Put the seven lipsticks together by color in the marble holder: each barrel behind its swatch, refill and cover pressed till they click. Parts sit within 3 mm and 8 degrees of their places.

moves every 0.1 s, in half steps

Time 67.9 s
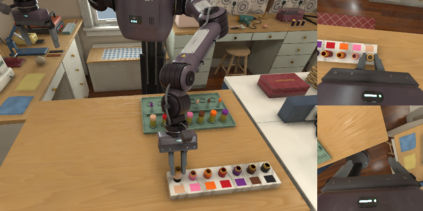C541 R388581429500600500402500518110e379502505 L515636325506588452401500488023e547556422

L504502503
hold
hold
L503504505
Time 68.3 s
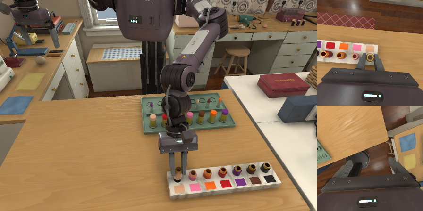C541 R388582429500600500402500518110e379502505 L516637325506588452401500488023e547556422

L503512507
L503514505
L501514504
L501514504
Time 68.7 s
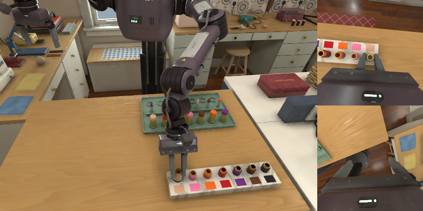C541 R388581429500600500402500518110e379502505 L516640326506588452401500488023e547558422

L502514502
L502516502
L501516504
L503512505
